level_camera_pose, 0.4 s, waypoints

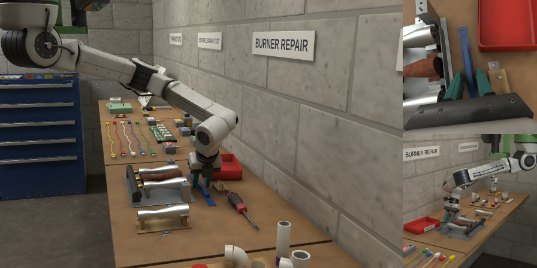R 1 460 1244, -13 86 50, 97 0 25, 32. Base. Camera 481, 0 23 97, 100 -1 0
R500615561487586550597500525032 B500500500

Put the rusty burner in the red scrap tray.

R500606561487586550597500525032
